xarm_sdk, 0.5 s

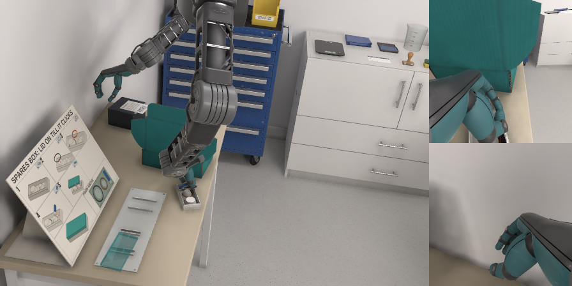R 315 -143 189, 30 23 -93, 91 -37 21, 26, tips 15 27 125, 21 67 125, 4 67 125, -13 68 121. L 35 186 19, -45 -3 -89, -5 100 0, 0, tips 18 -39 106, 19 -52 108, 7 -44 74, -10 -40 66. Base. Camera 333 1516 1017, -22 -83 -52, -97 21 9
right.set_servo_cartesian([315.0, -143.4, 188.8, 167.5, -18.6, 71.9])
right.set_gripper_position(228)
right.move_thumb(15.3, 26.7, 124.7)
right.move_index(20.9, 67.2, 125.5)
right.move_middle(3.7, 67.5, 125.4)
right.move_ring(-12.5, 67.7, 121.5)
left.set_servo_cartesian([34.6, 186.3, 19.3, -179.9, -26.8, -177.0])
left.set_gripper_position(0)
left.move_thumb(17.6, -38.5, 106.5)
left.move_index(19.1, -51.6, 108.3)
left.move_middle(6.6, -43.8, 74.0)
left.move_ring(-9.8, -40.3, 66.3)
base.move(0.0, 0.0, 0.0)

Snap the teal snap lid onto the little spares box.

right.set_servo_cartesian([315.0, -143.5, 188.8, 167.5, -18.6, 71.9])
right.set_gripper_position(229)
right.move_thumb(15.2, 26.7, 124.7)
right.move_index(21.1, 67.0, 125.5)
right.move_middle(4.2, 67.4, 125.5)
right.move_ring(-12.5, 67.3, 121.5)
left.set_servo_cartesian([32.2, 185.9, 33.8, -179.9, -26.8, -177.0])
left.move_thumb(18.5, -45.5, 103.5)
left.move_index(20.6, -45.2, 104.4)
left.move_middle(6.6, -43.8, 70.9)
left.move_ring(-9.8, -40.3, 63.3)
base.move(0.0, -0.1, 0.0)
